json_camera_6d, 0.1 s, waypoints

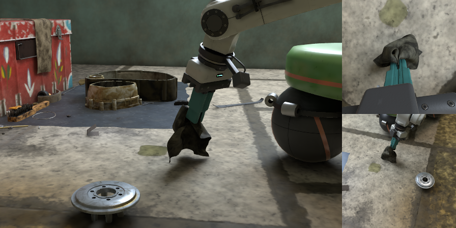R 51 2 836, -25 84 48, 73 -16 66, 4. Camera 326, 1 -97 -25
{"arm": {"position": [0.051, 0.002, 0.836], "rotation": [-0.634, -0.522, 0.571, 0.731, -0.162, 0.663], "gripper": 0.004}}

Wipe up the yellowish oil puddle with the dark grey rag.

{"arm": {"position": [0.050, 0.002, 0.835], "rotation": [-0.633, -0.522, 0.572, 0.732, -0.162, 0.662], "gripper": 0.001}}
